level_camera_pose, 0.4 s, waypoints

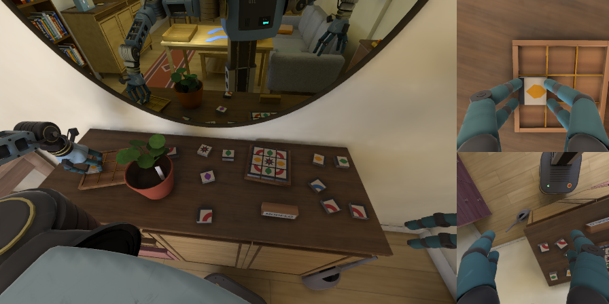R 411 356 68, 0 100 0, -90 0 44, 112, tips 19 -66 131, 19 66 131, -19 66 131, -19 -66 131. L -519 551 396, -4 97 22, 98 0 17, 32, tips 19 24 130, 19 -24 130, -19 -32 131, -19 31 131. Base. Head 26 50. Camera 587, 0 77 64, 100 0 0
R603589267500600500410500544112t500500500i500500500m500500500r500500500 L370638349496597522598500517032t500500500i500500500m500500500r500500500 B500500500 E500500

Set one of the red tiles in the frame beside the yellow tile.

L370638349496597522598500517054t500510501i500489501m500496500r500504500
